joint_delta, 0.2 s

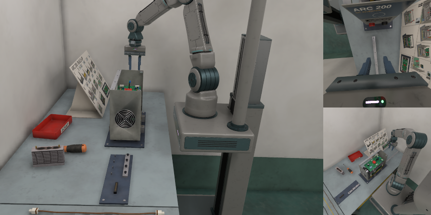R joints 67 19 27 109 -10 55 -126, 380 -320 229, 0 1 -100, 100 0 0, 36. Torso joints 505. Base. Camera 320 1250 639, -6 -92 -38, -100 4 6

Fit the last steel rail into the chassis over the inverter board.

R509541483489480471486500 B500500500
